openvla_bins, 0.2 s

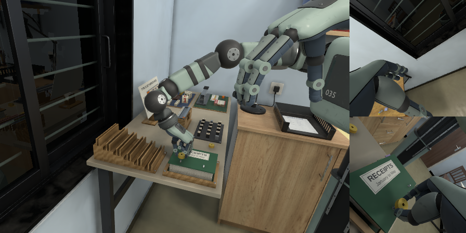R 24 127 743, -8 91 40, 97 16 -16, 9, tips 13 24 105, 13 55 105, 5 37 52, -8 37 47. L 126 -28 264, -8 91 40, 99 1 17, 81, tips 13 10 103, 18 -89 104, 3 -89 105, -11 -90 102. Base. Camera 1315, 8 -91 -40

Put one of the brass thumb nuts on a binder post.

127 131 130 128 128 128 0 127 128 129 128 128 128 128 128 128 128 128 128 128 128 128 128 128 128 255 128 128 128 128 128 128 128 128 128 128 128 128 128 128 128
